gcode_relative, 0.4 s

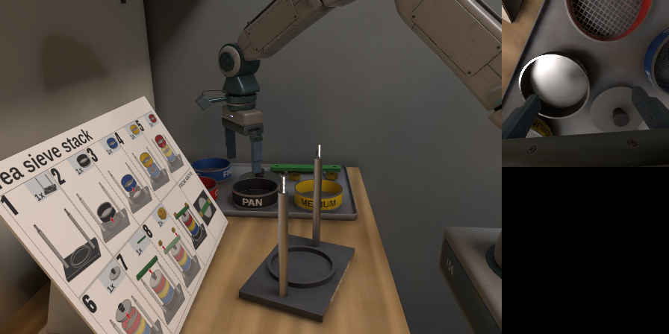R 555 -323 93, 0 0 -100, 60 -80 0, 110. Base. Camera 406 553 397, 14 -93 -34, -99 -14 -3

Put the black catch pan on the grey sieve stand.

G91 G1 X0.2 Y-1.3 Z-6.3 A0.2 B-0.1 C0.0 S70.0
